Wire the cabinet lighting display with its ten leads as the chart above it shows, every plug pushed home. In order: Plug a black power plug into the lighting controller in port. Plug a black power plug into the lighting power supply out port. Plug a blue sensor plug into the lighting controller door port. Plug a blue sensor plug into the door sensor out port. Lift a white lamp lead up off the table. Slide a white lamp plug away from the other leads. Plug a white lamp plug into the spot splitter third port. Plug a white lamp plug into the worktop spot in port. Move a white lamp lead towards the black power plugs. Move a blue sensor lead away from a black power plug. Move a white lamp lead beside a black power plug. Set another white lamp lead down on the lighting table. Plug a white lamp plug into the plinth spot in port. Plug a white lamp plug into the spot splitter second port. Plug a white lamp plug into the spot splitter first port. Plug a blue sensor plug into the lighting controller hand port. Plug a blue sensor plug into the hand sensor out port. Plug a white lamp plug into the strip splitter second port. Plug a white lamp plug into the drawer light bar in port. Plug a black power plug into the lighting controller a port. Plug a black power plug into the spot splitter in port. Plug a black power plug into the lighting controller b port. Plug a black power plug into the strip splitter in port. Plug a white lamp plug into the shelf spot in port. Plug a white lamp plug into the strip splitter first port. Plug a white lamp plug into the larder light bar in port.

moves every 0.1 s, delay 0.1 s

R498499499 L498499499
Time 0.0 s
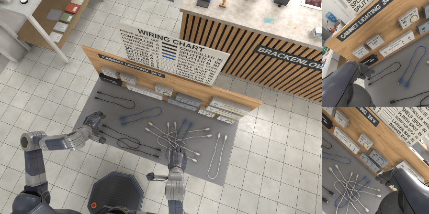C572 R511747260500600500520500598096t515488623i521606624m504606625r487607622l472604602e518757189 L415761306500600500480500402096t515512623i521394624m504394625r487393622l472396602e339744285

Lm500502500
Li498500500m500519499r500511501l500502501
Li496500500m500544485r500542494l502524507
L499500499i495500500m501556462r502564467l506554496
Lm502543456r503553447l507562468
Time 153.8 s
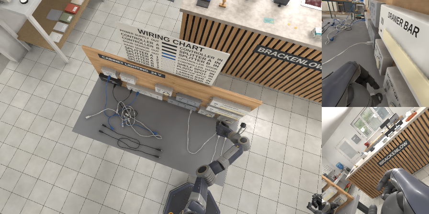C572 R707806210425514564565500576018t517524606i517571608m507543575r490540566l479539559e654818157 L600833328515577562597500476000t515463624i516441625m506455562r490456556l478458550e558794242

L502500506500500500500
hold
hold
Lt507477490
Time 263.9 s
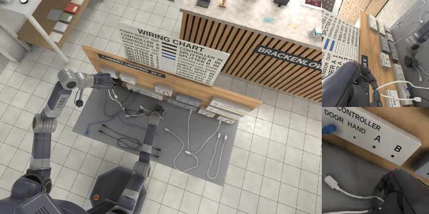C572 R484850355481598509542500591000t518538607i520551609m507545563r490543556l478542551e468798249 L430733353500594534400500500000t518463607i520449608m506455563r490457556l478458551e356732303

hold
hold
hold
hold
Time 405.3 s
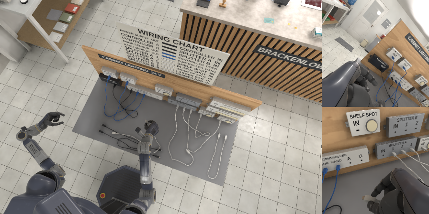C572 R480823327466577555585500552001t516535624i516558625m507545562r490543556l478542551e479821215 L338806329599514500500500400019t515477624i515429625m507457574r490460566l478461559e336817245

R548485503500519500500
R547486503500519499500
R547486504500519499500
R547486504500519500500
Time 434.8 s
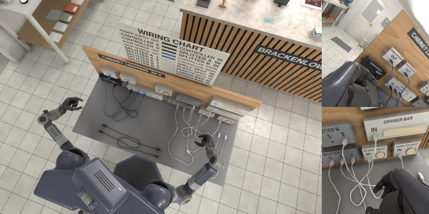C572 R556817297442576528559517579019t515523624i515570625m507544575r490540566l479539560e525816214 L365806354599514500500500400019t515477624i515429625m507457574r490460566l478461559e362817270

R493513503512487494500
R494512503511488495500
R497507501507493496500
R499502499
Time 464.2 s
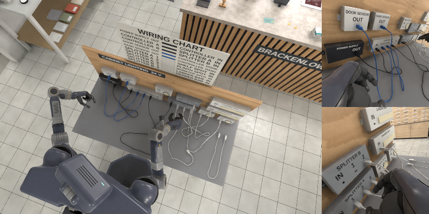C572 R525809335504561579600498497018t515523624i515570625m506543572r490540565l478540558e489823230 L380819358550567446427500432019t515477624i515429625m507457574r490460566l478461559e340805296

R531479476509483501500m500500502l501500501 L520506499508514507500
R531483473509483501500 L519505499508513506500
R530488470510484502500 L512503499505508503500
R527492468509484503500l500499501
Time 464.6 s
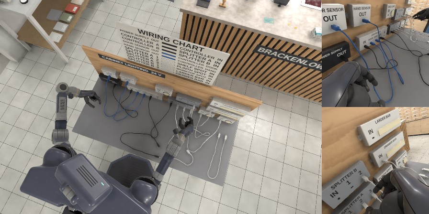C572 R538802324482549585598499521018t515523624i515570625m506543574r490540566l479540559e481824224 L387822359534577446416500446019t515477624i515429625m507457574r490460566l478461559e342803300

R524496466509484503500
R523499465509483503500
R522503463509483504500
R521505463509483505500
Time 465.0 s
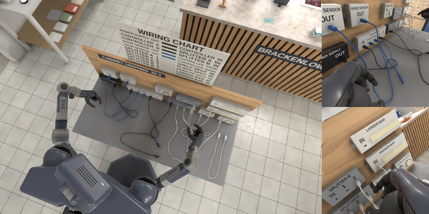C572 R547801309459536584590499544018t515523624i515570625m506543574r490540566l478539560e485824224 L387822359535577446416500446019t515477624i515429625m507457574r490460566l478461559e342803300

R519507463508483505500e528496491
R519508463507483505500
R519508462507483506500
R517508464507483506500
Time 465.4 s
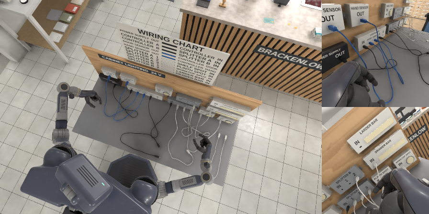C572 R555804292437523574576500565018t515523624i515570625m506543574r490540566l478539560e497821220 L387822359535576446416500446019t515477624i515429625m507457574r490460566l478461559e342803300

R514507470505486506500
R512505477503490505500
R506503486502494502500
R501501495
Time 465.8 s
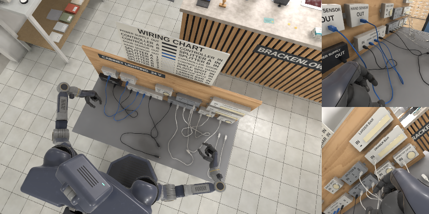C572 R560806281424514564565500576018t515523624i515570625m506543574r490540566l478539560e507817217 L387822359535577446416500446019t515477624i515429625m507457574r490460566l478461559e342803300

hold
hold
hold
hold
R498500499
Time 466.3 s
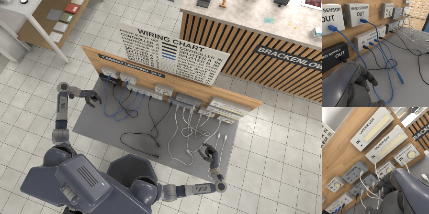C572 R560806281424514564564500577018t515523624i515570625m506543574r490540566l478539560e508817217 L387822359535577446416500446019t515477624i515429625m507457574r490460566l478461559e342803300

L499500499
hold
hold
hold
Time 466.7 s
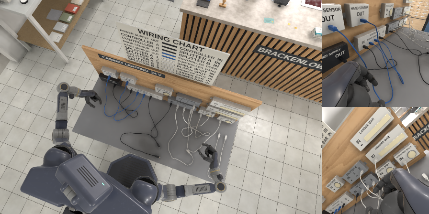C572 R559806281424514564564500577018t515523624i515570625m506543574r490540566l478539560e507818217 L387822359535577446416500446019t515477624i515429625m507457574r490460566l478461559e342803300

B500499500
B499495500
L500499499 B499488500
B498480500
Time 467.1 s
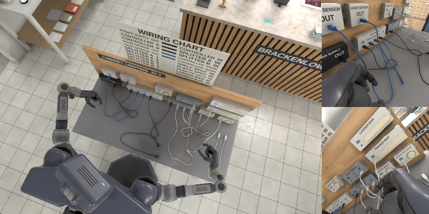C572 R560806281424514564564500577018t515523624i515570625m506543574r490540566l478539560e509818216 L388822358535576446416500446019t515477624i515429625m507457574r490460566l478461559e344803299

R503501498 B497474500
B496468500
B496461500
B495456500
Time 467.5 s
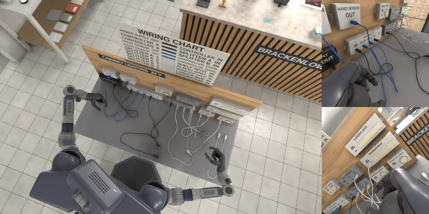C572 R574806274424514564564500577018t515523624i515570625m506543574r490540566l478539560e522818210 L401822351535576446416500446019t515477624i515429625m507457574r490460566l478461559e357803293

B495451500
B495447499
B494442499
B493439500
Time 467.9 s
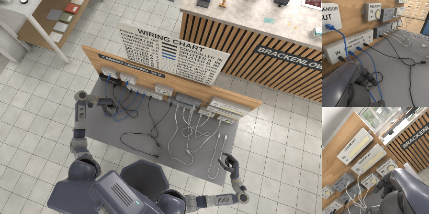C572 R595806264424514564565500576018t515523624i515570625m506543574r490540566l478539560e543818200 L422822342535576446416500446019t515477624i515429625m507457574r490460566l478461559e378803283

B493436500
B493434499
B493432499
B493432500
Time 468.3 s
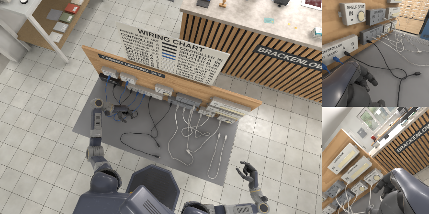C572 R621806251424514564565500576018t515523624i515570625m506543574r490540566l478539560e569818187 L449822329535576446416500446019t515477624i515429625m507457574r490460566l478461559e404803270

B492432500
B492432500
B493433500
B493436499
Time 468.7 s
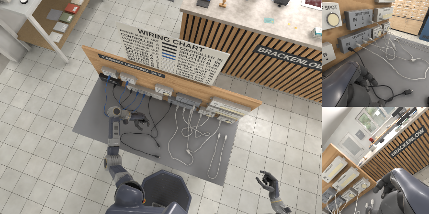C572 R649806238424514564565500576018t515523624i515570625m506543574r490540566l478539560e596818173 L476822315534577446416500446019t515477624i515429625m507457574r490460566l478461559e431803257

B493438499
B494441500
B494445500
B495450500
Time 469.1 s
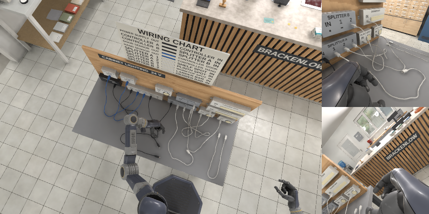C572 R673807226425514564565500576018t515523624i515570625m506543574r490540566l478539560e620818162 L500822304534577446416500447019t515477624i515429625m507457574r490460566l478461559e455803246

B495455500
B496461500
B496466499
B497472499
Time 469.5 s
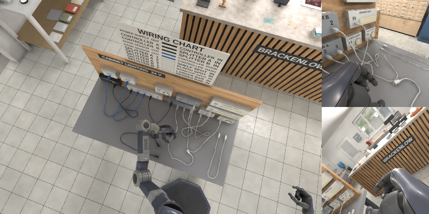C572 R689807218425514564565500576018t515523624i515570625m506543574r490540566l478539560e636818154 L517822296534577446415500447019t515477624i515429625m507457574r490460566l478461559e471803238

B498479500
B499486500
B499493500
hold
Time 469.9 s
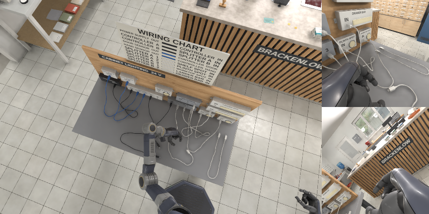C572 R695807215425514564565500576018t515523624i515570625m506543574r490540566l478539560e642818151 L523822293534577446415500447019t515477624i515429625m507457574r490460566l478461559e477803235

hold
hold
hold
hold
